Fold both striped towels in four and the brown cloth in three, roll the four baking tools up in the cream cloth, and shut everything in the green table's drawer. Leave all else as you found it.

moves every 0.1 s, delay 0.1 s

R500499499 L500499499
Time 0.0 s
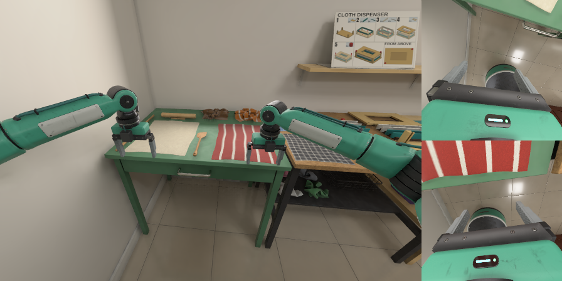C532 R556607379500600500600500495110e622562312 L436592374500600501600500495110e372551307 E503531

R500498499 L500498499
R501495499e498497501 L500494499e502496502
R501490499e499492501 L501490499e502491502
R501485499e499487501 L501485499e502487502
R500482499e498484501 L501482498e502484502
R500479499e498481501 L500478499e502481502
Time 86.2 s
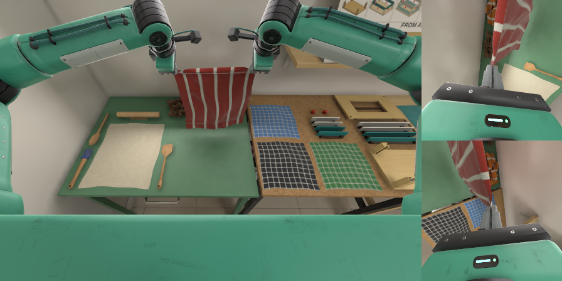C555 R540582384500585553501447585002e625549317 L472583384500585553499553415003e386549320 E500555

L500499499
hold
hold
L499499498
R500500498
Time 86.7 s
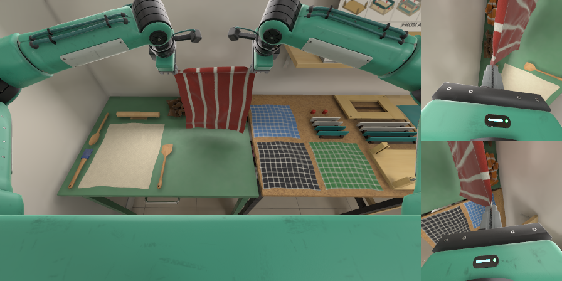C555 R540582383500585553501447585002e625549317 L472582384500585553499553415003e387549320 E500555

hold
hold
hold
hold
hold
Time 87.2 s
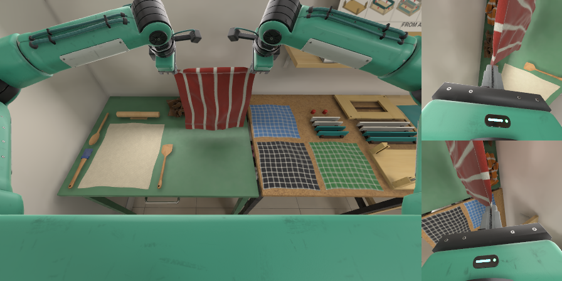C555 R540582383500585553501447585002e625549317 L472582384500585553499553415003e386549320 E500555

hold
hold
hold
hold
hold
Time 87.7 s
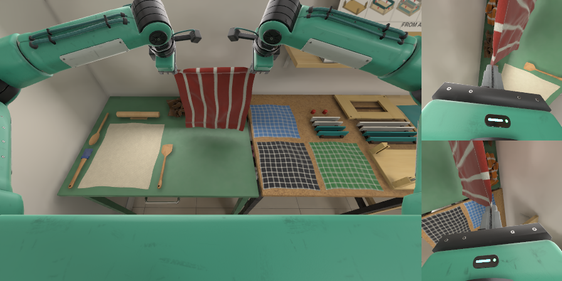C555 R540582383500585553501447585002e625549317 L472582384500585553499553415003e386549320 E500555

hold
hold
hold
hold
hold
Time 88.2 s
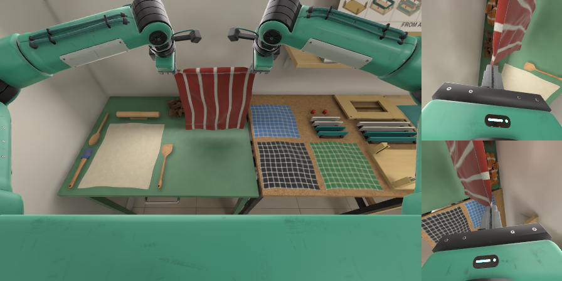C555 R540582383500585553501447585002e625549317 L472582384500585553499553415003e386549320 E500555

hold
hold
hold
hold
hold
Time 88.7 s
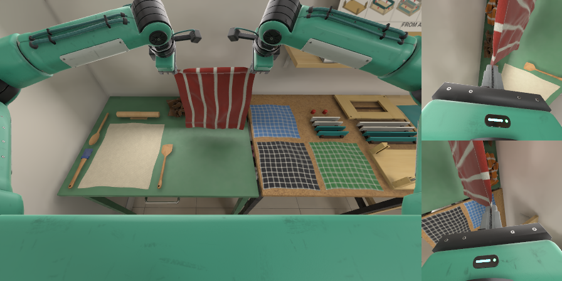C555 R540582383500585553501447585002e625549317 L472582384500585553499553415003e386549320 E500555

hold
hold
hold
hold
hold
R501499503 L500499503
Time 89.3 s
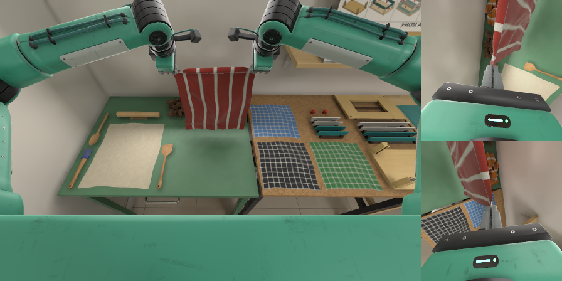C555 R540582383500585553501447585002e625549317 L472582384500585553499553415003e386549320 E500555

R502499508 L500499509
R502500515 L501500515
R502501520 L501501520
R502502525501500499500 L502502525500499499500e512500507
R502504527 L502505527
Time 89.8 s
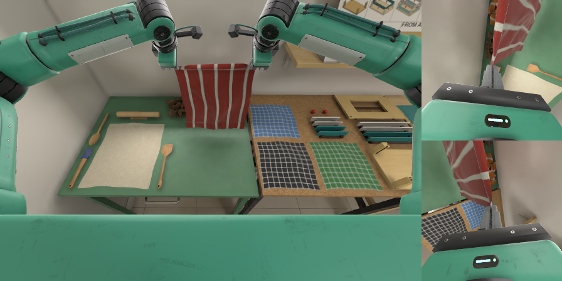C555 R541583391500585553501447585002e623550318 L473583392500585553499553415003e389549322 E500555

R503509526 L502509526
R502515522 L502515522
R501522510499501500500 L501522510499500500500
R501528498497501499500e496510503 L500528498497500500500
R500529490496500500500 L500530490496500500500
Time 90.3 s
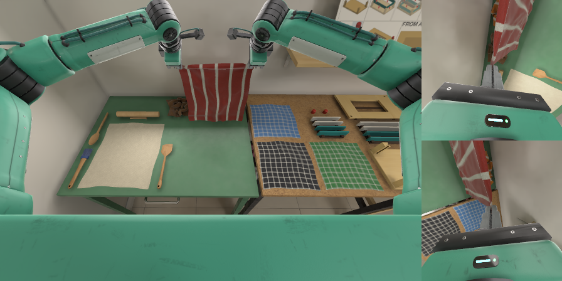C555 R542591401501586552501448586002e619553321 L474591402501586551500551414003e394552324 E500555

R500528486495500500500 L500527486496500500500
R500528483495500500500 L500527482495500500500
R500526480495500500500 L499526480495500500500
R500523477496500500500 L499525478496500500500
R500521476496500500500 L499522476496500500500
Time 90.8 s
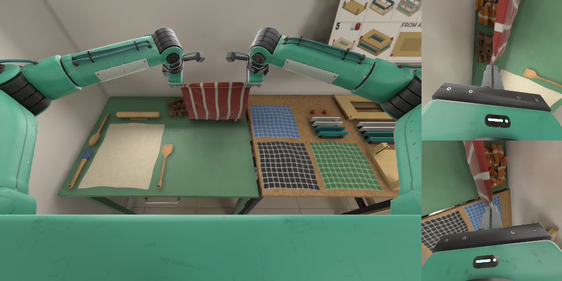C555 R542607393501590544501456590002e620560320 L474607394501590544500544410003e393560324 E500555

R499521474496500500500 L499521474496500500500
R500521474496500500500e504507496 L500520474496500500500e496506498
R500521474496500500500 L500520474495500501500e495505497
R500520475495500500500 L499519474495500501500
R500521475495500500500 L500521475495500500500
